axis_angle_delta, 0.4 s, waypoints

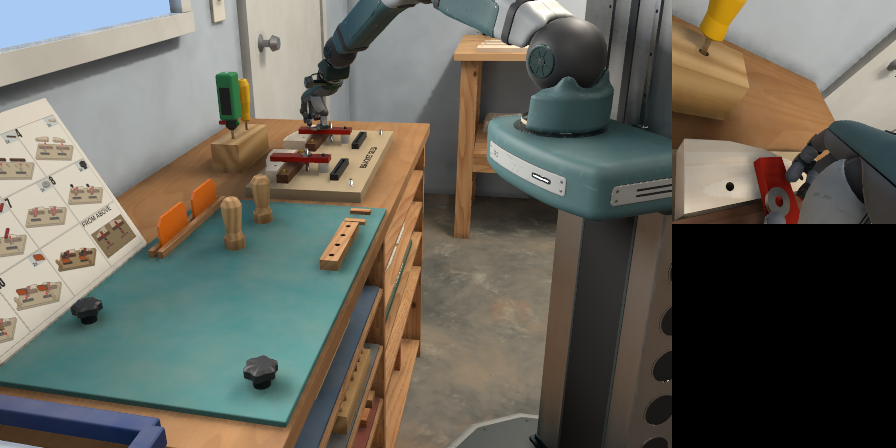R 289 -726 858, 0 0 -100, 27 -96 0, 20, tips 16 22 106, 17 71 107, 7 43 74. Base. Camera 671 857 1284, -24 -89 -39, -96 27 -3

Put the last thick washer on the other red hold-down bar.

position: 0.0 0.0 0.0; rotation: -0.28 0.77 -0.57 0.2; gripper: 1.1; thumb: 0.1 0.5 0.0; index: 0.1 -0.9 0.0; middle: 0.0 0.0 0.1
base: 0.0 0.0 0.0
